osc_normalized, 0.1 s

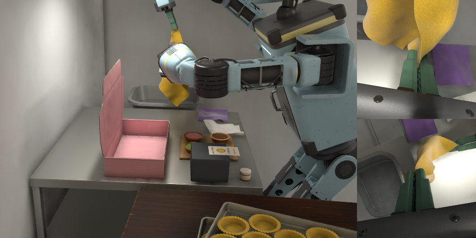R 491 -195 363, -37 5 -93, 16 99 -1, 2. L 465 -95 171, -16 -79 -59, -98 20 0, 2. Base. Camera 460 1450 580, 0 -94 -35, -100 -1 3

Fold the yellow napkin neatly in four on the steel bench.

[0.011, -0.004, -0.009, -0.004, -0.013, -0.084, 0.91, 0.021, 0.043, 0.021, 0.025, -0.006, 0.005, 1.00, 0.000, 0.000, 0.000]
